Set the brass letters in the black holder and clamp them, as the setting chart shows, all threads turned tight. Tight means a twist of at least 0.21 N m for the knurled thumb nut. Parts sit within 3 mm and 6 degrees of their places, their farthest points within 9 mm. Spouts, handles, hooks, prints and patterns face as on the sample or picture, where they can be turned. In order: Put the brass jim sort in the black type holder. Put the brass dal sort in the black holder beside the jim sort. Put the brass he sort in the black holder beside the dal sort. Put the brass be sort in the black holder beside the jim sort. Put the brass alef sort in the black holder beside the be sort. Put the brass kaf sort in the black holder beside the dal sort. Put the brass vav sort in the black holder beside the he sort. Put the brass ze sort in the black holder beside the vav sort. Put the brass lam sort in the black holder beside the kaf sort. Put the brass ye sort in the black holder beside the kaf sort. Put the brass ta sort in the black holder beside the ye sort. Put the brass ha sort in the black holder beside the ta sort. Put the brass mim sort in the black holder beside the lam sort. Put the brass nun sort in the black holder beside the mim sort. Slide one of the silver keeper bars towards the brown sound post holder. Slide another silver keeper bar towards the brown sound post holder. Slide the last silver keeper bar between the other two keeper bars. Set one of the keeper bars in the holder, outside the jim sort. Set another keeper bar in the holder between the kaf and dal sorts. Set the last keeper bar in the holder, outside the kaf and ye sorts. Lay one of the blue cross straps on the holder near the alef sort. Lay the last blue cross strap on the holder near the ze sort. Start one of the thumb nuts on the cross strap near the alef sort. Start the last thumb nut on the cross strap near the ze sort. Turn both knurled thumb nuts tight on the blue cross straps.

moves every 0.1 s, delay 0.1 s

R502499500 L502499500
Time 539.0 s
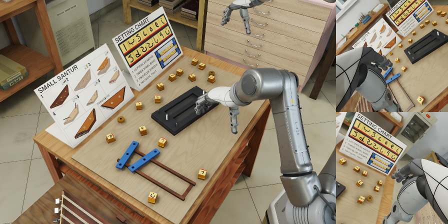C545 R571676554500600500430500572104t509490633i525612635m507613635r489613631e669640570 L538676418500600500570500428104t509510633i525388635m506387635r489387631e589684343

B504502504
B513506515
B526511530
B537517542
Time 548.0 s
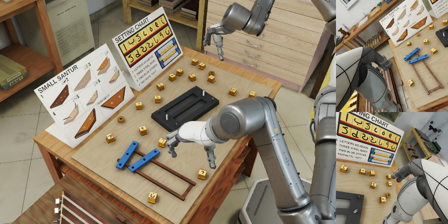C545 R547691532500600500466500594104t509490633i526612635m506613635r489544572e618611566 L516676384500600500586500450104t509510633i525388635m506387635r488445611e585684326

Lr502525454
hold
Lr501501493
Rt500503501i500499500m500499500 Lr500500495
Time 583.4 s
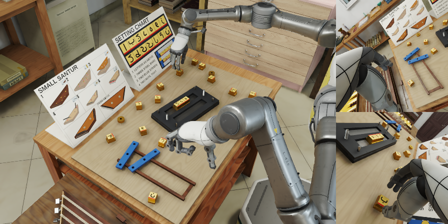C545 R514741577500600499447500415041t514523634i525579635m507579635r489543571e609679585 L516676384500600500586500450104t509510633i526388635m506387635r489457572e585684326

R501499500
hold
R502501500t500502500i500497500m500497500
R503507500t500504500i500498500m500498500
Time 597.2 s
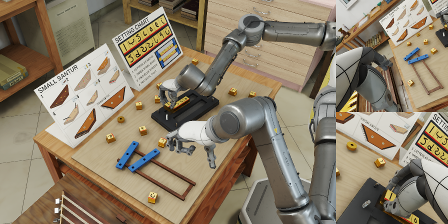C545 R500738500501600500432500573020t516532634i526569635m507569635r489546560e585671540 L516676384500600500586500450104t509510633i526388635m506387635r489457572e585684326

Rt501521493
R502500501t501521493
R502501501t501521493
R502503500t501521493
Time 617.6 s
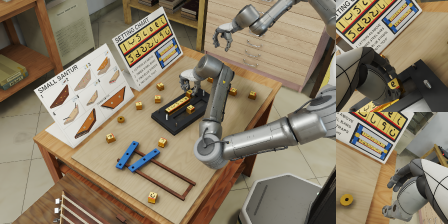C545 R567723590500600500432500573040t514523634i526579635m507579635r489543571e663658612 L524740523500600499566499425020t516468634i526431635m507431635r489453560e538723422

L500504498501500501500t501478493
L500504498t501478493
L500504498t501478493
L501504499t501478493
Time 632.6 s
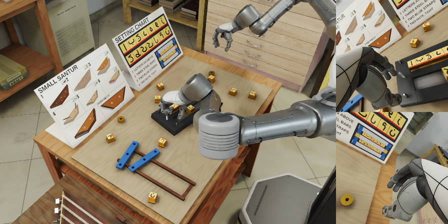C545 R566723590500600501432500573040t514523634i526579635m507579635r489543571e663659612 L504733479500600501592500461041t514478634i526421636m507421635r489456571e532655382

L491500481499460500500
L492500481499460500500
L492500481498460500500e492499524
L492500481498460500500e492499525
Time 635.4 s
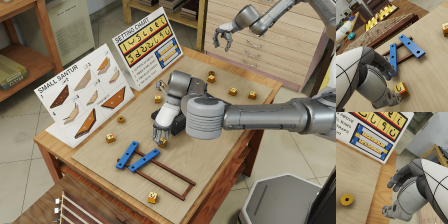C545 R566723590500600501432500573040t514523634i526579635m507579635r489543571e663659612 L493744459500600500547500588034t515474634i525424635m507423635r489456571e525661402

L501511500500501500500t500498500i500504500m500505500
L501508499t501496500i500505500
L500503499500500500500t501496500i500505500m500505500
Lt501496500i500504500m500505500
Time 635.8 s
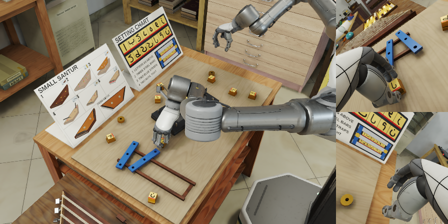C545 R566723590500600501432500573040t514523634i526579635m507579635r489543571e663659612 L493749459500600500547500588027t515471634i526428635m507428635r489456571e525663403

Lt501496500i500505500m500505500
Lt500501500i499500500m500502500
Lt501492498i499504499m499503498r500500499
Lt502483495i499507498m499507497r500500497
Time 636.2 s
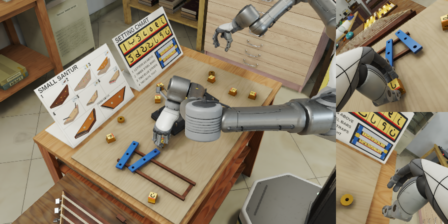C545 R566723590500600501432500573040t514523634i526579635m507579635r489543571e663659612 L493749459500600500547500588024t515471634i525430636m507431636r489456571e525663403

Lt502476493i499510497m499510496
Lt502478493i499510497r500500497
L501493499t502478493i499512497m500511496r500500497e500495503
L502486500t502479493r500500497
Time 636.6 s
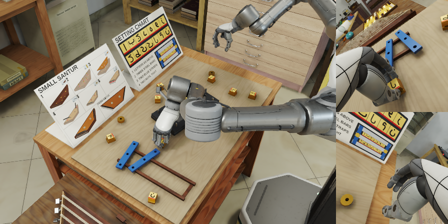C545 R566723590500600501432500573040t514523634i526579635m507579635r489543571e663659612 L493749459500600500547500588021t516468634i525431635m507431635r489456568e525662403

L503474502500502500500t501479493i498512496r500500497
L505465505500506500500t502478493i498511496r500499497
L510464512500514500500t502478493r500499497
L516471520500522500500t502478493r500499497
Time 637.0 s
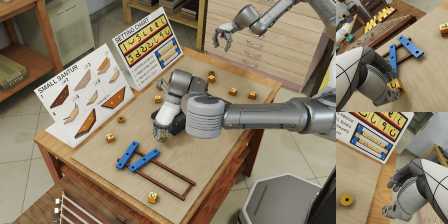C545 R566723590500600501432500573040t514523634i526579635m507579635r489543571e663658612 L494737461500600500553500585020t515468634i526432635m507432635r489456564e526655401

L521482527500530500500t502478493e501490504
L523492531500535500500t501478493r500499498e500495505
L525498532500537500500t501478493e500498506
L525500533500537500500t501478493r500498499
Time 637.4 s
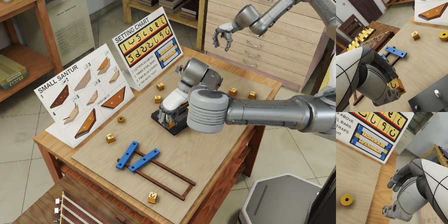C545 R566724590500600500432500573040t514523634i526579635m507579635r489543571e663658612 L504731475500600499589501546020t515468634i526432635m507432635r489454560e527652402

L525499533501537500500t501478493
L525499533501537499500t501478493
L525499533501537499500t501478493e499503502
L525499533501537500500t501478493e499502502
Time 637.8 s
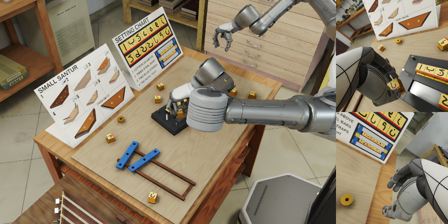C545 R566723590500600501432500573040t514523634i526579635m507579635r489543571e663658612 L515731489500600499600500492020t515468634i526432635m507432635r489453560e526653403

L525499533501537500500t501478493e499502503
L525500532501537499500t501478493e499503503
L523500529501534499500t501478493e499503505
L519501525501529500500t501478493e499503507
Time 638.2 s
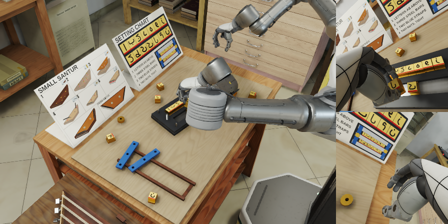C545 R566723590500600501432500573040t514523634i526579635m507579635r489543571e663658612 L525731503500600499582500442020t515468634i526432635m507432635r489453560e526653405

L513507517501520500500t501478493
L508513509501511499500t501478493
L504513504501505499500t501478493
L501510501t501478493
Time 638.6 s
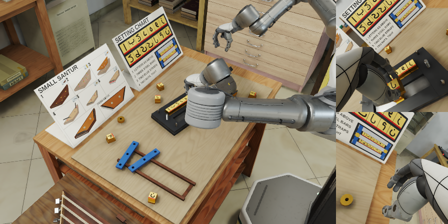C545 R566723590500600500432500573040t514523634i526579635m507579635r489543571e663658612 L529735508499600499568500427020t515468634i526432635m507432635r489453560e525657407

Lt501478493
Lt501478493
L501499499t501478493
Lt501478493
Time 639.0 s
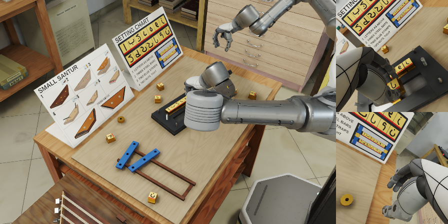C545 R567723590500600500432500573040t514523634i526579635m507579635r489543571e663658612 L529737509500600500568500427020t515468634i526432635m507432635r489453560e525658407

Lt501478493
L500501499501501500500t501478493
L500503499501502500500t501478493
L500504499t501478493
L501504499t501478493
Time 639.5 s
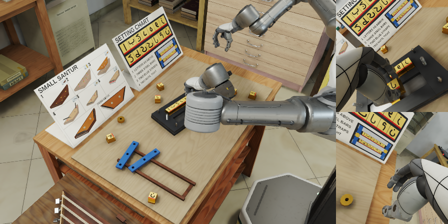C545 R566723590500600500432500573040t514523634i526579635m507579635r489543571e663658612 L529739509500600500567500426020t515468634i526432635m507432635r489453560e525660407

L501505499t501478493
L500505499t501478493
L500504499t501478493
L500504498t501478493
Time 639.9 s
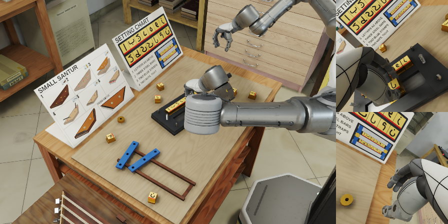C545 R566723590500600500432500573040t514523634i526579635m507579635r489543571e663658612 L529741509500600500567500425020t515468634i526432635m507432635r489453560e525662407

L500504498t501478493
L501504499t501478493
L501504499t501478493
L501504499t501478493
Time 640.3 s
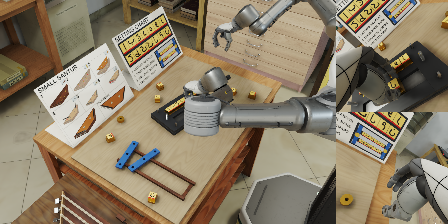C545 R566723590500600500432500573040t514523634i526579635m507579635r489543571e663658612 L529744508500600500567500425020t515468634i526432635m507432635r489453560e524664407

L501504499t501478493
L501503499t501478493
L501502500t501478493
Lt501478493
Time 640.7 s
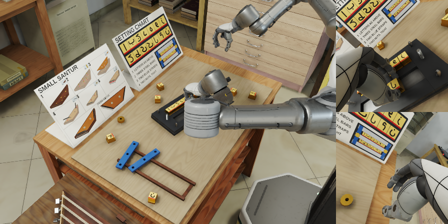C545 R567723590500600501432500573040t514523634i526579635m507579635r489543571e663658612 L529745508500600500567501425020t515468634i526432635m507432635r489453560e524665407

Lt501478493
Lt501478493
Lt501480494i498510497m499510496
Lt500491498i499504499m499504499
Lt500501500i501500500m501500500
L500499498i500499500m500499500
L500498498
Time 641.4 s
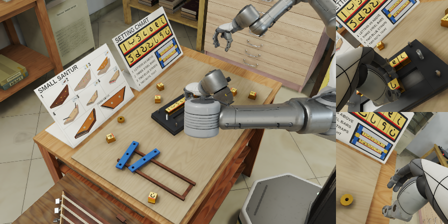C545 R567723590500600500432500573040t514523634i526579635m507579635r489543571e663658612 L529745509500600500567501425023t515470634i526431635m508431636r489453560e524665407

L501494499t500500499i500499500m500499500e500491501
L501487499e501487501
L503479500t500503500i500497500m500497500
L506473502499500499500t499507501i500493500m500492500r500502504
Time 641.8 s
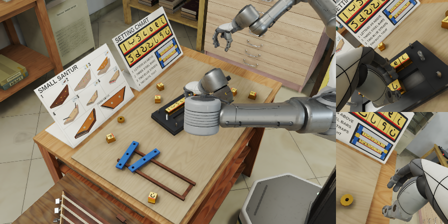C545 R566723590500600500432500573040t514523634i526579635m507579635r489543571e663658612 L529742508500600500567500425024t515470633i526429636m508430636r489453560e525660407

L514477508499498499500t499507501i500492500m499492500r500503507
L524486514500497500500r500503507
L535494521500496501500r500501506e498498536
L543498526500495500500r500501504
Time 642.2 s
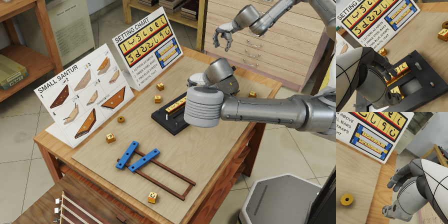C545 R566723590500600501432500573040t514523634i526579635m507579635r489543571e663659612 L539734514500600500570500428040t514477634i526421636m507421636r489456568e525656416

L547500528500494500500r500500503
L549500529500494500500r500500502e506505559
L549499529500494500500e511501561
L548499528500494500500
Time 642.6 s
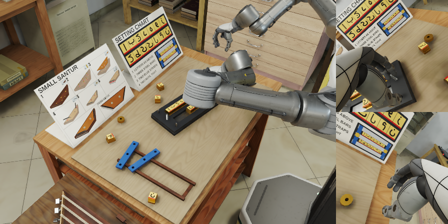C545 R566723590500600501432500573040t514523634i526579635m507579635r489543571e663658612 L557734525500600500575500434040t514478634i526421636m507421636r489456571e527657441

L544501525500495500500
L537503521500496500500
L527509515500497500500
L516516508500498500500e510511522
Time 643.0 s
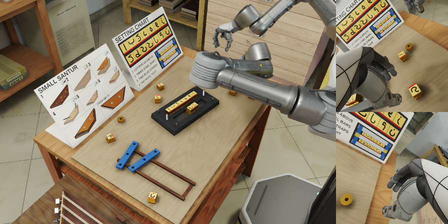C545 R567723591500600500432500573040t514523634i526579635m507579635r489543571e663658612 L574735536500600500580500440040t514478634i526421636m507421636r489456571e534661461

L507516502
L502511500
L500506499
hold
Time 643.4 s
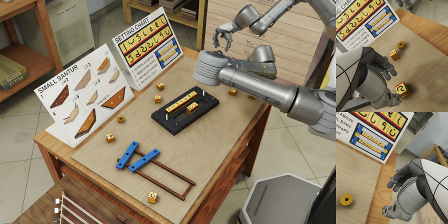C545 R567723590500600500432500573040t514523634i526579635m507579635r489543571e663659612 L577741538500600500581500441040t514478634i526421636m507421636r489456571e536664464

hold
hold
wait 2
L500499498
hold
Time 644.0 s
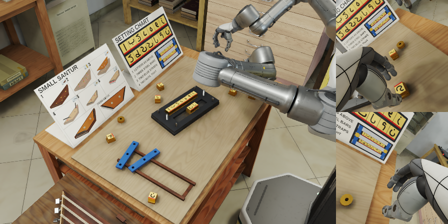C545 R567723590500600500432500573040t514523634i526579635m507579635r489543571e663659612 L577742538500600500580500441040t514478634i526421636m507421636r489456571e536664464

hold
L500505499t500498500i500501500m500501500
L500510499t500497500i499502500
L501513499500499500500t501490498i499505499m500505498r500500499
L501514500t501497500i500503500m500503500r500500501
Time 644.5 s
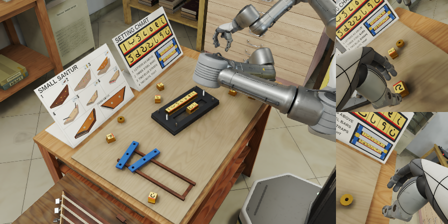C545 R567723590500600500432500573040t514523634i526579635m507579635r489543571e663659612 L577745538500600500581499441037t514475634i526422635m507422636r489456571e536667464

L500511499t500497500i500505500m500505500r500500501
L500507499i500501500m500500501r500500501
L500503499t501490498i499505499m500504499r500500497
Lt500499500i500502500m500502500r500500499
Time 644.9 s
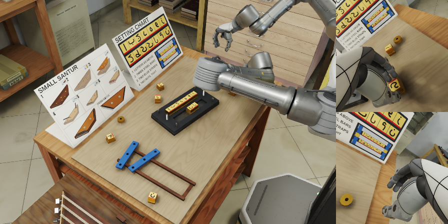C545 R567723590500600500432500573040t514523634i526579635m507579635r489543571e663659612 L577749538500600499581499441028t515471634i525427635m507426635r489456572e536671465

Lt500502500i500503500m500505500
Lt500501500i500499500m501500500
Lt501490498i500503499m500504498r500500499
Lt502480495i499507498m500507497r500500497
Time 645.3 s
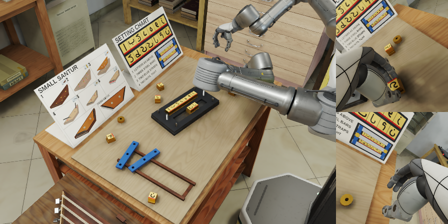C545 R567723590500600500432500573040t514523634i526579635m507579635r489543571e663659612 L577749538500600500581499441025t515470634i525429635m507429635r489456571e536671465

Lt502478493i499510497m499510496
L501498499t501481493r500500497
L501493499t501481493i499511497m499511496r500500497
L500486498t501481494r500500497
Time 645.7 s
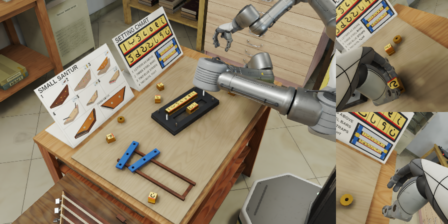C545 R567724590500600500432500573040t514523634i526579635m507579635r489543571e663659612 L577748538500600500581499441021t516466633i525429635m507429635r489456567e536670465

L499475497501503500500t501481494r500500497e496479492
L496465496501507500500t501481494r500499497
L490464492500517500500t501480493r500499497
L485471488500526500500t501480493
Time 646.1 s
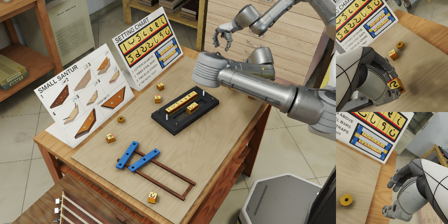C545 R567723590500600500432500573040t514523634i526579635m507579635r489543571e663658612 L575738537500600500576500435020t516467633i525430635m507430635r489456563e533660457

L479482484500534500500t501480494m500509497r500499498
L476492482500538500500t501480494e485489440
L475497481500540500500t501480493r500499499e489487441
L476498482500541500500t501480493m499510496r500499499e496481452
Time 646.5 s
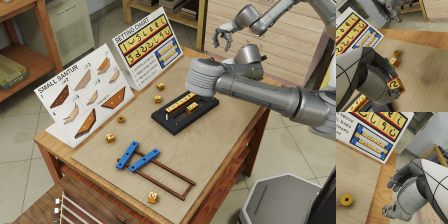C545 R566724590500600500432500573040t514523634i526579635m507579635r489543571e663659612 L566732531500600499534499406021t516467634i526430635m507430635r489455561e527654433

L476499482500541499500t501480493e503469466
L477500483500539499500t501480493e513451488
L483498488501529499500t501480493
L489497493501518499500t501480493e519454517
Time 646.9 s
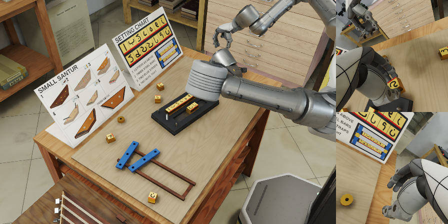C545 R566723590500600500432500573040t514523634i526579635m507579635r489543571e663659612 L556732523500600499473500404020t516466634i526430635m506430635r489454560e530636426

L490498495500513500500t501480493e517466520
L490498495500511501500t500480493e508485511
L495499494500512501500t500480493m500510496e493514495
L496500492499513500500t500481493e484532484
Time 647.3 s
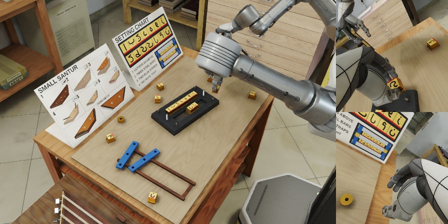C545 R567723591500600500432500573040t514523634i526579635m507579635r489543571e663658612 L552731522500600500458500409020t516466634i526430635m506430635r489454560e533630428

L490500490499518500500t500480493e480548479
L483499487500528500500t500481493e479561480
L478499483500537500500t500480493e484557490
L476499481500541500500t500480493e491542504
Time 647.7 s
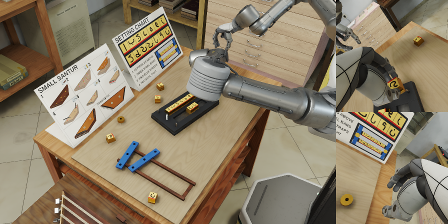C545 R566723590500600501432500573040t514523634i526579635m507579635r489543571e663658612 L546732518500600500430500429020t516466633i526430635m507430635r489454560e526651421

L477499482499541500500t500481494e495532518
L477499483499541500500t500481494e498524524
L476499483499541500500t500480493e500518529
L476499483499541500500t500480493e502512531
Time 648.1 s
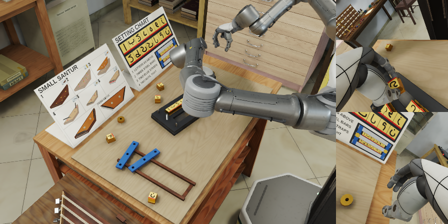C545 R566723590500600501432500573040t514523634i526579635m507579635r489543571e663658612 L536731510500600501402500482021t516467634i526430635m507430635r489454560e525661427

L476500482499541501500t500480493e503506532
L476500482499541502500t500480493e505499528
L477500483499539502500t500480493e504501525
L478500484498536502500t500480493e504502520
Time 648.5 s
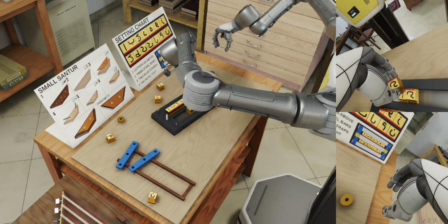C545 R567723590500600500432500573040t514523634i526579635m507579635r489543571e663658612 L525732502501600501412500548020t516467633i526430635m507430635r489454560e526662437

L482503487498529502500t500480493e504498517
L488510491499519502500t500480493e504494514
L494513495499511502500t500480493e504495512
L498511497t500480493e502502509
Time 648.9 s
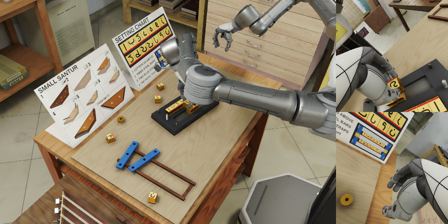C545 R567723590500600500432500573040t514523634i526579635m507579635r489543571e663658612 L519736499501600500431500573020t516467633i526430635m507430635r489454560e527660441

L499506498t500481494e501504505
L500503498t500481494
Lt500480493
Lt500480493
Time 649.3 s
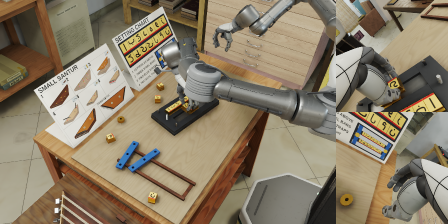C545 R566723590500600500432500573040t514523634i526579635m507579635r489543571e664658612 L519738499500600500432500573021t516467633i526430635m507430635r489454560e527661442

Lt500480493
L500499499t500480493
L500501500500501500500t500480493
L501502500t500481494
L501503500t500481494
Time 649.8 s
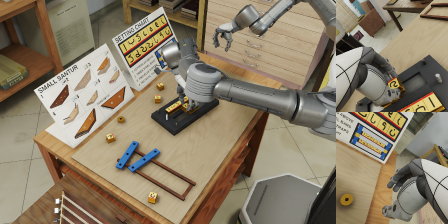C545 R567723590500600500432500573040t514523634i526579635m507579635r489543571e664658612 L519738499500600500432500574020t516467633i526430635m507430635r489454560e527661442

L501504499t500481493
L501505499501500500500t500480493
L502504499t500480493
L502504500t499481494
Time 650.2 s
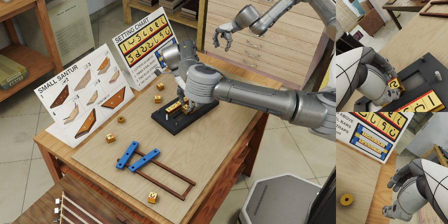C545 R567723590500600500432500573040t514523634i526579635m507579635r489543571e664658612 L519741499500600500432500574020t516467633i526430635m507430635r489454560e527663442

L501504500t499481494
L501504499t499481494
L501504499t499480493
L501504499t499480493
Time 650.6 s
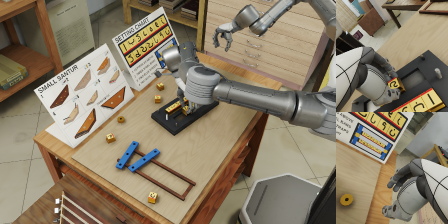C545 R567723590500600500432500573040t514523634i526579635m507579635r489543571e664658612 L519743499500600500432500574021t516467634i526430635m507430635r489454560e527665443

L501504499t499480493
L500504498t499480493
L500503498t499480493
Lt499480493
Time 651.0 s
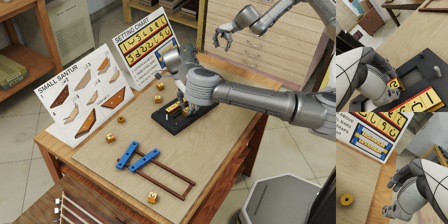C545 R567723590500600500432500573040t514523634i526579635m507579635r489543571e664658612 L519745499500600500432500574020t516467633i526430635m507430635r489454560e527666443

L501499499t499481493
Lt499480493
Lt499481494
Lt499488497i499506499m500506498
Lt500498500i500501500m500501500
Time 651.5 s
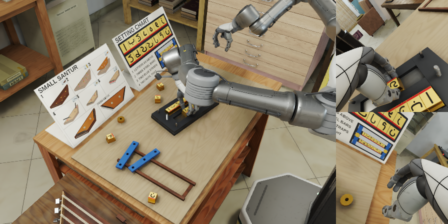C545 R567723590500600500432500573040t514523634i526579635m507579635r489543571e664658612 L519746499500600500432500574021t516467634i526430635m507430635r489454560e527666443

L501498499t500501500i500499500m500499500
L501497499
L500495499i500499500m500499500
L500489499t500500499i500499500
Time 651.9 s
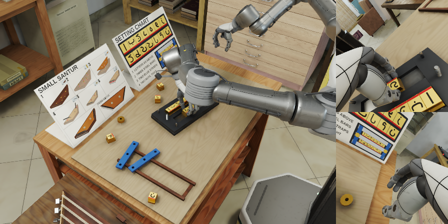C545 R567723590500600500432500573040t514523634i526579635m507579635r489543571e663658612 L519745500500600500432500574024t515469634i526428635m507428635r489454560e527666443

L501487499m500499500
Lt500502500r500501502e499508499
Lt500503501r500501506e498522496
Re498501500 L500500498r500503507e498529496
